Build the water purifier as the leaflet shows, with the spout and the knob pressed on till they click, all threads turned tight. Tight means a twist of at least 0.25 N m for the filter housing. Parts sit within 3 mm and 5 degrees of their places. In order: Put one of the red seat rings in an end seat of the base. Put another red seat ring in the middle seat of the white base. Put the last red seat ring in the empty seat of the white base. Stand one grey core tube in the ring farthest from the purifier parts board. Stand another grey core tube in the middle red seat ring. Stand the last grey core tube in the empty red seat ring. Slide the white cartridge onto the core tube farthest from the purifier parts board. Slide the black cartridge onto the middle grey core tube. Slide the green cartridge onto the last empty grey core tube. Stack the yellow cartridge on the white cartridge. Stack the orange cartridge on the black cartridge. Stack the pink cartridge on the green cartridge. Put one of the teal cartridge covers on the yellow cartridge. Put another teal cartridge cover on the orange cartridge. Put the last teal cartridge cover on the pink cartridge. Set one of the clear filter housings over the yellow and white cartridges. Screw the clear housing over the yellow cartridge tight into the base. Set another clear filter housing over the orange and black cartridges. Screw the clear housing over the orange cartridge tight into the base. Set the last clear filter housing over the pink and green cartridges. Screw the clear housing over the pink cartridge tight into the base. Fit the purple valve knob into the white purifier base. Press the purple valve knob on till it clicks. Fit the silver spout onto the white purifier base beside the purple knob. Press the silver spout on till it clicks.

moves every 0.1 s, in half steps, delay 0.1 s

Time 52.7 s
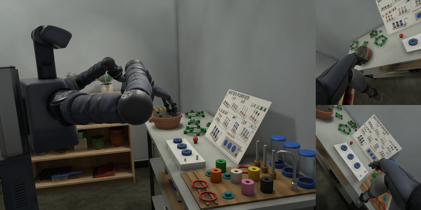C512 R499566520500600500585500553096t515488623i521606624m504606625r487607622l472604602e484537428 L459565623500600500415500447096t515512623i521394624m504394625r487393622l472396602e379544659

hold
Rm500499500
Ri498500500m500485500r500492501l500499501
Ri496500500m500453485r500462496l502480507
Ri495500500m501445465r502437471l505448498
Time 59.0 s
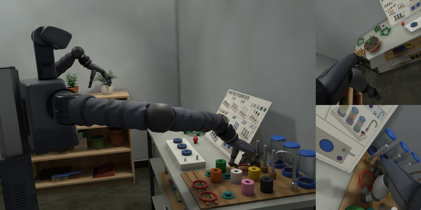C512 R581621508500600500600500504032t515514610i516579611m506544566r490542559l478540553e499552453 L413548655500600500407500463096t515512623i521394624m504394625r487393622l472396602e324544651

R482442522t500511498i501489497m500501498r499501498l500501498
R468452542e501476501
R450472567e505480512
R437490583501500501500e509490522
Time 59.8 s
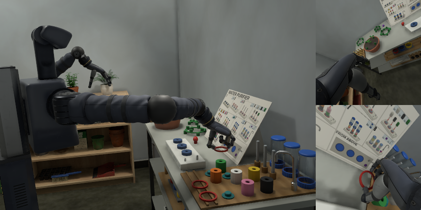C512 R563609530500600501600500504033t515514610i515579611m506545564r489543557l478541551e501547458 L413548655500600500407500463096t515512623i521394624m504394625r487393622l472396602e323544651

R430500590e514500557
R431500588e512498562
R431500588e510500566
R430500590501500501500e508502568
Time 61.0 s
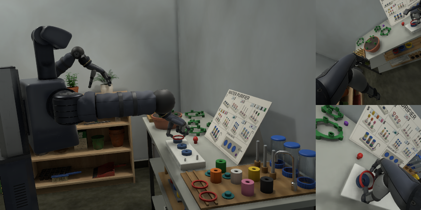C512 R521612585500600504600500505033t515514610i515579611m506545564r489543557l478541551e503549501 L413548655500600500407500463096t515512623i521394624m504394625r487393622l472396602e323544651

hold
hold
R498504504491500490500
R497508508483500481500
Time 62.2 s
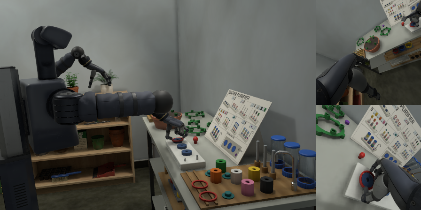C512 R521615586506600498600494504033t515514610i515579611m506545564r489543557l478541551e501550507 L413548655500600500407500463096t515512623i521394624m504394625r487393622l472396602e323544651

R503510497508500506500
R500510500503500503500
R500508500
hold
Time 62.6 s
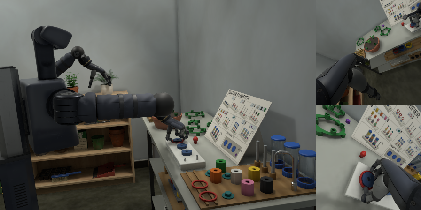C512 R521617586501600503600499504033t515514610i515579611m506545564r489543557l478541551e502552504 L413548655500600500407500463096t515512623i521394624m504394625r487393622l472396602e323544651

R500500500
hold
Rt500509499i501491498m500500499r500500499
R500500500500498500500t500503500i500497500
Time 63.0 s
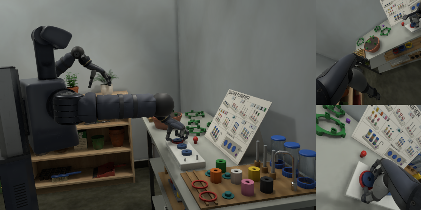C512 R521617586501600503600499504033t515514610i515579611m506545564r489543557l478541551e502553504 L413548655500600500407500463096t515512623i521394624m504394625r487393622l472396602e323544651

Rt500499501i500501501m500500501r500500501
Rt500498503i500502504m500500501r500500501
R500498500t500497505i500504506
R500496500500502500500t500495507i500505507
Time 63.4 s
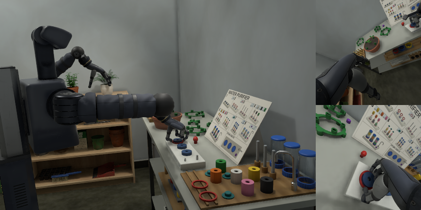C512 R521617586501600503600499505035t515513612i515581613m506545564r490543557l478541551e502553504 L413548655500600500407500463096t515512623i521394624m504394625r487393622l472396602e323544651

R500492500t500494508i500506508m500499504r500498503l501499504e500488503
R500482500t498495506m500500506r500498504l500499503
R499474499t500496503m500500506r501497504l501498506
R500470500m500500505r500499505l500500503
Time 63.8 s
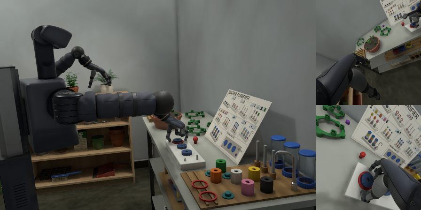C512 R521615586501600503600499504045t514507621i515588622m506545569r490541560l478540554e502551504 L413548655500600500407500463096t515512623i521394624m504394625r487393622l472396602e323544651

R500474500t501499500m500499504r500500504l500501503
R500484500m500499503r500501503l500500502
Rr500500502
Rm500500501
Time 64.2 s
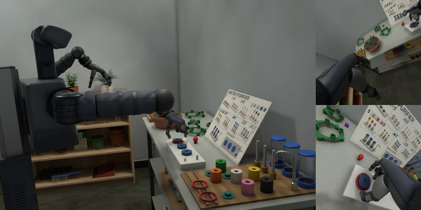C512 R521610586501600503600499504045t515506621i515588623m506544573r490540565l478540558e502548503 L413548655500600500407500463096t515512623i521394624m504394625r487393622l472396602e323544651

Rt499500500r500500501l501500501
Rl501500501
Rt500498501i501503501m500500504
Rt501492503i503509503m499504523
Rt501486503i506512503m498528544
Rt502486501i506510501m499552544
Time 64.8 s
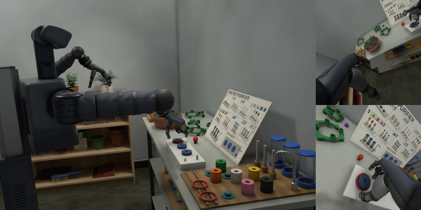C512 R521610586501600503600499504050t514503623i516592624m506543581r490540566l479540559e502548503 L413548655500600500407500463096t515512623i521394624m504394625r487393622l472396602e323544651

Rt500490499i506508499m500556527
Rm502538508
Rm502517500
hold
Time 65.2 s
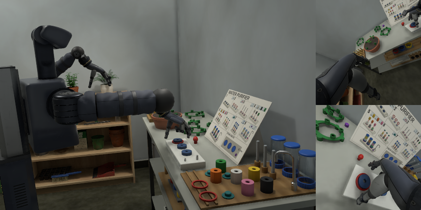C512 R521610586501600503600499504096t515488623i524605624m505603626r490540566l479540559e502548503 L413548655500600500407500463096t515512623i521394624m504394625r487393622l472396602e323544651

R500498494t500508501i500496501m500496500
R503498465500502500500t500510501i500490501m500490500
R510496430500506500500i500494501m500495500
R512496403500508500500i500495500m500495500e515492417
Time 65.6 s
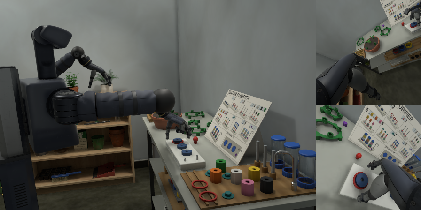C512 R521610581501600503600499503087t515496624i524598626m506599625r490540566l479540559e503548501 L413549655500600500407500463096t515512623i521394624m504394625r487393622l472396602e323544651

R514494393500510500500t500505501i500499500e510488406
R513496392499510501500t500501500i500498500m500497500e503490401
R513496392499510501500e497494401
R512496390499510501500t500498500e490494399
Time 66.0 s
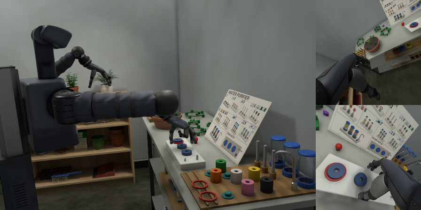C512 R524609559501600503600499496081t515500624i524596626m506596625r490540566l479540559e505546481 L413548655500600500407500463096t515512623i521394624m504394625r487393622l472396602e323544651

R512496390499510501500e484496401
R512496390499510501500e476498401
R513496392499510501500e470496401
R513496392499510501500e463498402
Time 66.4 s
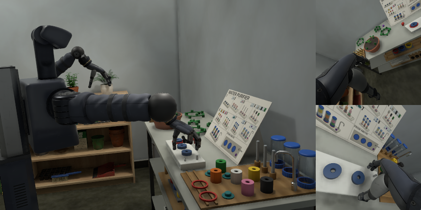C512 R527608535501600502599499489082t515498625i524595626m506595625r490540566l479540559e502545460 L413549655500600500407500463096t515512623i521394624m504394625r487393622l472396602e323544651

R513494392499510501500e456498403
R513496389499510501500e449504406
R515496390497510500500e444504413
R514496393497510500500e439504417
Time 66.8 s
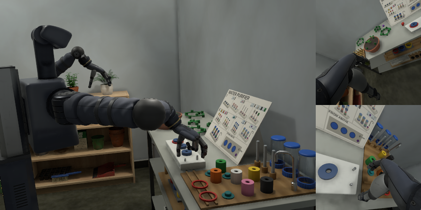C512 R530607512501600502598500481082t515498625i524595626m506595625r490540566l479540559e492546439 L413548655500600500407500463096t515512623i521394624m504394625r487393622l472396602e323544651

R514496393500510500500e433506423
R513496392500508500500
R512496390499508501500
R512498390499508501500
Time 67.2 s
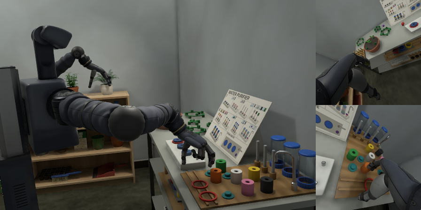C512 R532606489501600501597500475082t515498625i524595626m506595625r490540566l479540559e478547422 L413548655500600500407500463096t515512623i521394624m504394625r487393622l472396602e323544651

R513504392499510501500
R513514394500510500500
R513526400499510499500
R508538425499508499500
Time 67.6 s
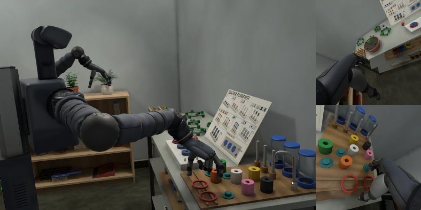C512 R535608466500600501595500469082t515498625i524595626m506595625r490540566l479540559e463549411 L413548655500600500407500463096t515512623i521394624m504394625r487393622l472396602e323544651

R505544455499506501500
R504528480
hold
R500500500
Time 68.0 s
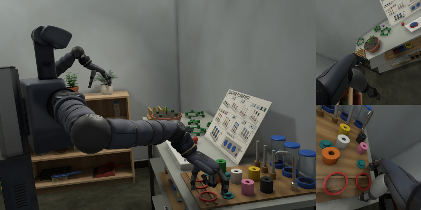C512 R536615457500600500594501465082t515498625i524595626m506595625r490540566l479540559e458549408 L413548655500600500407500463096t515512623i521394624m504394625r487393622l472396602e323544651

hold
Rt500504500i500497500m500496500
R500502500i500496500m500495500
R500504500t500504500m500495500
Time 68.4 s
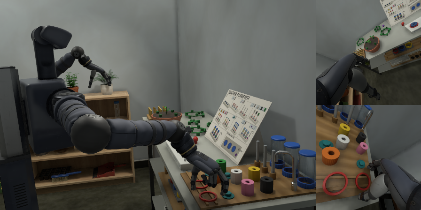C512 R536615457500600500594500465079t515500625i524594626m506593625r490540566l479540559e458549408 L413548655500600500407500463096t515512623i521394624m504394625r487393622l472396602e323544651

R500512500t500504500i500496500m500495500
R500518500t500504500i500496500m500495500
R500520500t500504500m500495500
R500518500t500504500i500496500m500495500
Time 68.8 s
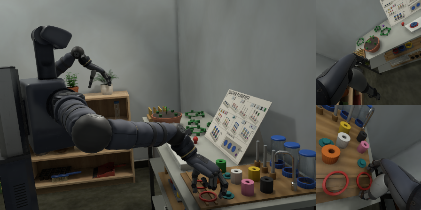C512 R536618457500600500594500465068t515505625i524589626m506587625r490540566l479540559e459549409 L413548655500600500407500463096t515512623i521394624m504394625r487393622l472396602e323544651

R499514501t500504500i500496500m500495500
R499508501t500504500i500496500m500495500
Rt500504500i500496500m500495500
Rt500504500i500496500m500495500
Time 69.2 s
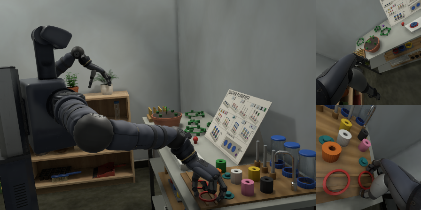C512 R536620457500600500594500465059t515509625i524584626m506581625r490540566l479540559e459549409 L413548655500600500407500463096t515512623i521394624m504394625r487393622l472396602e323544651

R500500500t500499500i500496500m501500500
Ri500495500
Ri500495500
Ri500499500m499500500
R500496500t500505500i500499500m499497500
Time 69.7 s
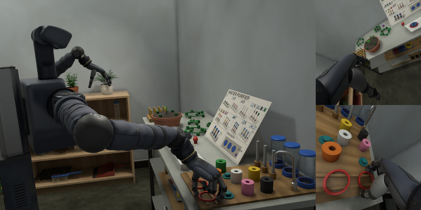C512 R536620457500600500594500465057t515508625i524579626m507581625r490540566l479540559e459549409 L413548655500600500407500463096t515512623i521394624m504394625r487393622l472396602e323544651

R500490500t500511499i500498499m499495499r500500497l500500498
R500470506t501513499i499495499m500494499
R498450515i499494499r500500497l501500497
R495444537500498500500t501512499i499492499m500493498r500500497
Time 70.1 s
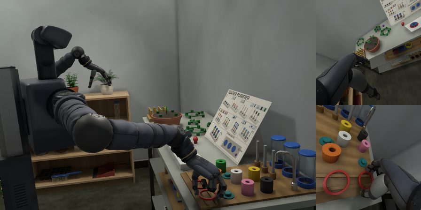C512 R536618458500600500594500465054t515511624i524579625m506580625r490540564l479540558e459548409 L413548655500600500407500463096t515512623i521394624m504394625r487393622l472396602e323544651

R494452559500494500500r500500497l501501498
R491466583500492500500r500500497l500500498
R490478600500492500500m500494499r500500497l500500498
R488490607500494500500
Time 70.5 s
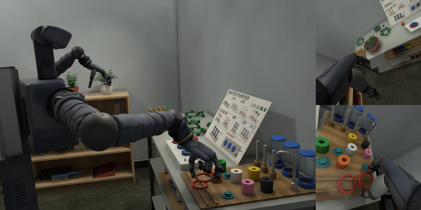C512 R535608469500600500595500469053t515510624i524578625m506579625r490540561l479540555e464548411 L413548655500600500407500463096t515512623i521394624m504394625r487393622l472396602e323544651

R488498607500494500500r500501497l500501498e578494557
R488502607500492500500e574488565 Le496498498
R490502608500492500500e572486572
R490502608500492500500r499501499l500501498
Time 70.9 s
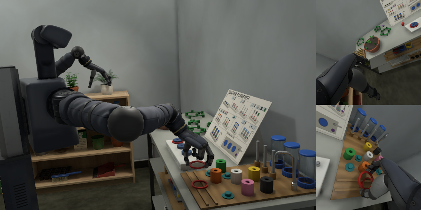C512 R532607492500600500596500473053t515510624i524578625m506579625r490541558l479541553e480547423 L413548655500600500407500463096t515512623i521394624m504394625r487393622l472396602e323543651

R487502608500492500500
R487502608500492500500
R488502607501492501500t500513499r500502499
R488500607501492501500e546492596
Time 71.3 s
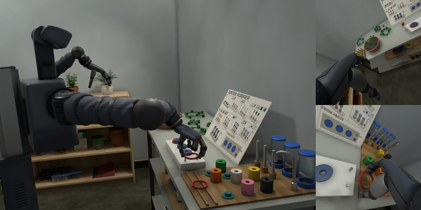C512 R530607512500600500598500478053t515510624i524578625m506579625r490541557l478542551e494545441 L413548655500600500407500463096t515512623i521394624m504394625r487393622l472396602e323544651

R487502608500492500500e540492599
R487500608501494499500e533496602
R488504607501496499500e525502606
R488504607500494500500
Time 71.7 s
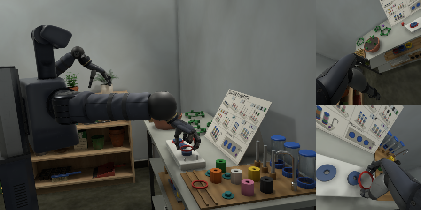C512 R527607538500600500599500484053t515511624i524578625m506579625r490543556l478542551e502545462 L413548655500600500407500463096t515512623i521394624m504394625r487393622l472396602e323544651

R489508604500492500500
R489514587501492499500
R492518563501492499500
R497512532
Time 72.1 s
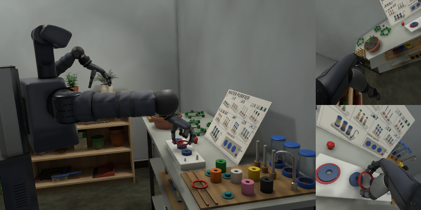C512 R525609560500600500599500489053t515511624i524578625m506579625r490543556l478542551e505546483 L413549655500600500407500463096t515512623i521394624m504394625r487393622l472396602e323543650

R499504511
hold
hold
R498504504488500492500e498492528
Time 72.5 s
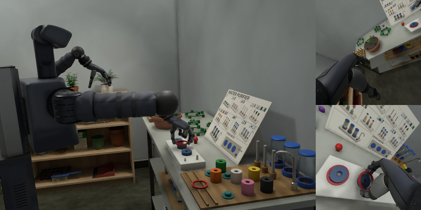C512 R524611564500600500600500491053t515511624i524578625m506579625r490543556l478542551e505548487 L413548655500600500407500463096t515512623i521394624m504394625r487393622l472396602e323543650

R498508507477500486500
R497508508482500489500
R499506501493500495500
R502506496
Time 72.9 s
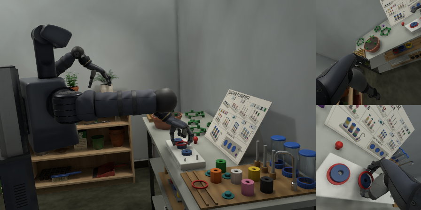C512 R524612565507599489599492491053t515511624i524578625m506579625r490543556l478542551e504547494 L413549655500600500407500463096t515512623i521394624m504394625r487393622l472396602e323543650

R503506495
R503506497504500502500
R501506499507500505500
R500508497509500508500t502513499
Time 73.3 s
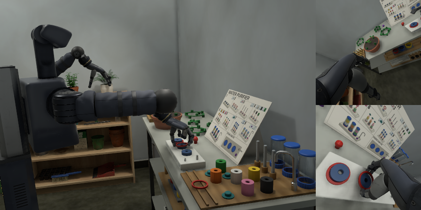C512 R525613565507599490599492491053t515510624i524578625m506579625r490543556l478542551e504547493 L413548655500600500407500463096t515512623i521394624m504394625r487393622l472396602e323543650

R502506496512500511500
R503504497
R500502500
hold
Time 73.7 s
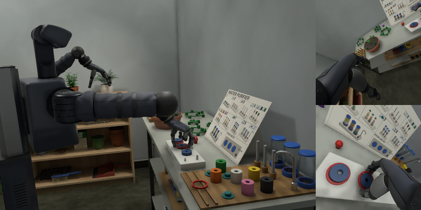C512 R525615564501600497600499491053t516510624i524578625m506579625r490543556l478542551e505549489 L413548655500600500407500463096t515512623i521394624m504394625r487393622l472396602e323543650

hold
hold
hold
Rt500506500i500497500m500497500
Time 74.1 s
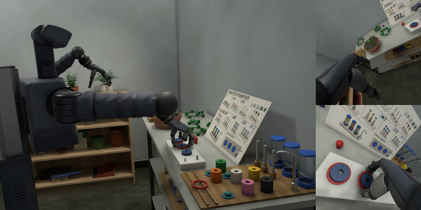C512 R525615564501600497600498491053t516510624i524578625m506579625r490543556l478542551e505549489 L413548655500600500407500463096t515512623i521394624m504394625r487393622l472396602e323543650

R500500500500498500500t499500500i500499500m500500501
Rt500498500i500502500m500501500
R501498499500502500500t500497500i500503500m500503500
R500496500t501497500i500504500m500504499
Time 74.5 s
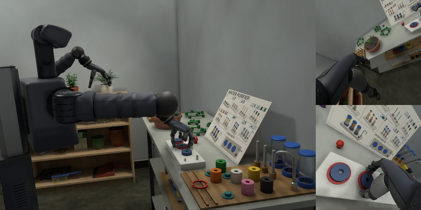C512 R525615564501600497600498492056t515509624i524579625m506580626r490543556l478542551e505549489 L413548655500600500407500463096t515512623i521394624m504394625r487393622l472396602e323543650

R500490500t500493500i500509500m500509500r500499502l500499501
R500470497t500490500i500514500m500513500r500500504l501497503
R500450492t500493500m500511500r500499503l501498505e501470486 Le500502500
R503446473t500496500r500498506l500499503
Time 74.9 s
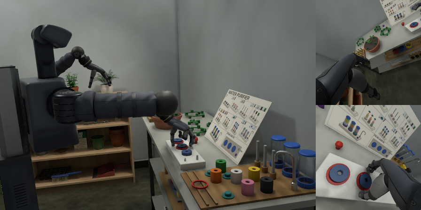C512 R525612564501600497600498491072t515502625i524589625m506589625r490542558l478540552e505548489 L413548655500600500407500463096t515512623i521394624m504394625r487393622l472396602e323543650

R504456448501500501500l500500502
R507476421r500500503l500500502
R510492403r500500502
R509502393r500500502e483496394
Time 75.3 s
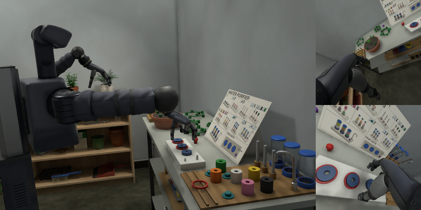C512 R526603554501600498600499491082t515498624i524595625m506595625r490541563l478539556e505543477 L413548655500600500407500463096t515512623i521394624m504394625r487393622l472396602e323543650

R509506393l500500502e476500392
R509506393501500501500r500500502e468504395
R509504393e459504394
R510506392l501500501e451506394
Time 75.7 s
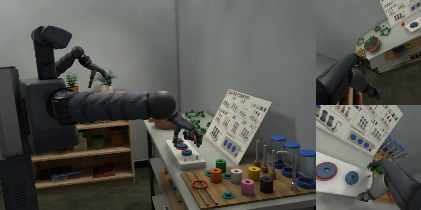C512 R527604535501600498600499491082t515498624i524595625m506595625r490541565l478539558e500543454 L413548655500600500407500463096t515512623i521394624m504394625r487393622l472396602e323544651

R509504393l501500501e443512398
R510504394500500500500e436510404
R509504393
R509504393
